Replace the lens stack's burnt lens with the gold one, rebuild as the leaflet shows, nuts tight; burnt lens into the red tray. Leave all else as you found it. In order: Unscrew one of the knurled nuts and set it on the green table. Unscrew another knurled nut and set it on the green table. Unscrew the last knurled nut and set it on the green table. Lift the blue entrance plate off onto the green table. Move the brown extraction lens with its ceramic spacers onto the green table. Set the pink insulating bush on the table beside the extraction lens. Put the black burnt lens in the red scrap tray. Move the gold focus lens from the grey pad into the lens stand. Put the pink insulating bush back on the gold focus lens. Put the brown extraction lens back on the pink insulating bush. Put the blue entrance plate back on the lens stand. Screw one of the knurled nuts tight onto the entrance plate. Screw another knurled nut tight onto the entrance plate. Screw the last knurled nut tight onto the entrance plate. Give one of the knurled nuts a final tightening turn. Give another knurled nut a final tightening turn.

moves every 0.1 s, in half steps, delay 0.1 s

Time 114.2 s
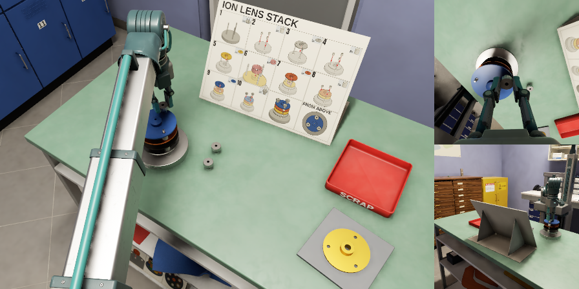C552 R464677422500600500579500561024e462625397

R500500500500348500500
R500500500500350500500
R500500500500350500500
R500500500500350500500
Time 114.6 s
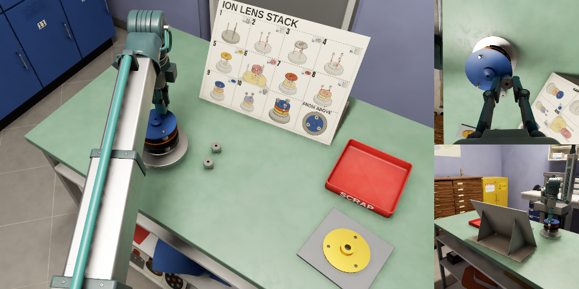C552 R464677422500600500508500600024e462625397

R500500500500348500500
R500500500500348500500
R500500500500356500500
R500496500500396500500
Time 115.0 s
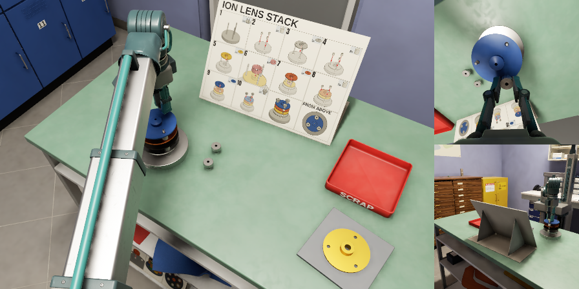C552 R464677422500600500432500573024e462625397

R500494500500440500500
hold
hold
hold
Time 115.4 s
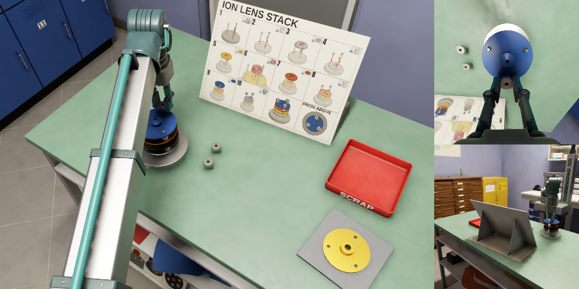C552 R464677422500600500407500536023e462625397

hold
R500478500
R501456499500506500500
R504438493500528500500
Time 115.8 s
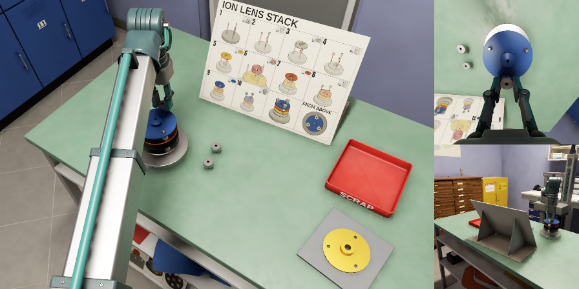C552 R464675422500600500406500535023e462624397

R510434482500554500500
R520442466500576500500
R527456451500588500500
R534476438500592500500
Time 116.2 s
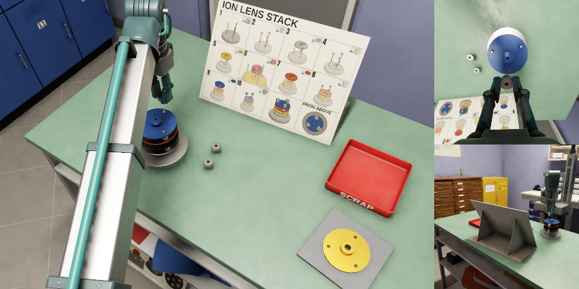C552 R466665419500600500420500560023e464616395

R538492434500594500500
R541508431500594500500
R540520432500594500500
R537530435500594500500
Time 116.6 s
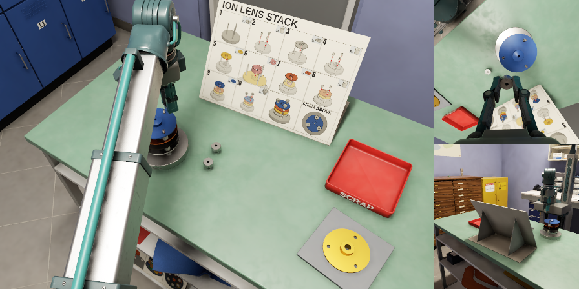C552 R472664408500600500460500592023e469614386

R536538436499594499500
R534544441499594499500
R531550444499594499500
R530554448500594500500
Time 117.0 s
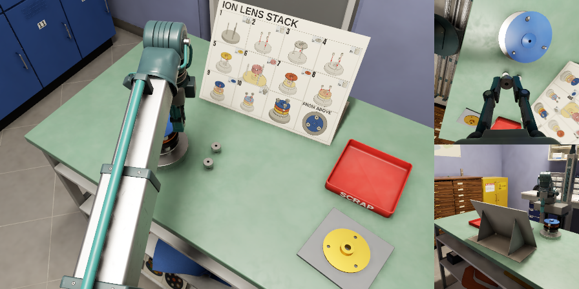C552 R478670398500600500511500599023e473619375

R527558451500594500500
R524564456500594500500
R521568462500594500500
R518572468500596500500
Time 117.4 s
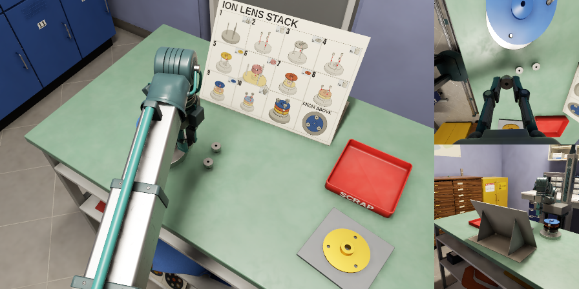C552 R482680391500600500559500581023e477627367

R516576473500596500500
R511578480500594500500
R509580486500590500500
R504578490500578500500
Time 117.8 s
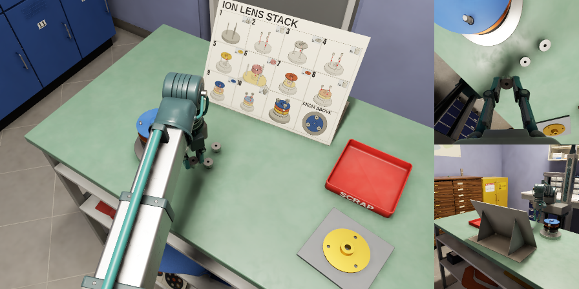C552 R485692386500600500591500541023e479638363

R503576494500560500500
R500562497500536500500
R501550499500518500500
R500530500
